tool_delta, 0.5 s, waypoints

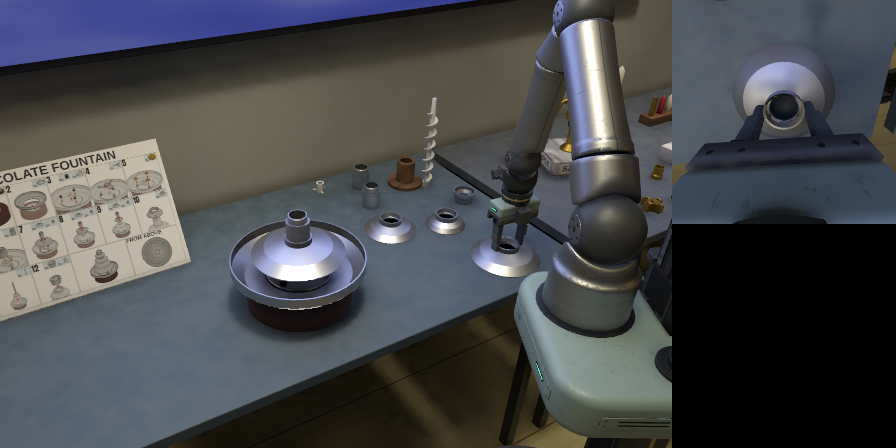R 420 833 1211, 0 100 -1, 92 0 40, 57. Base. Camera 874, 0 54 84, 100 -1 0

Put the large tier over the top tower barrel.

R501487473500500500487
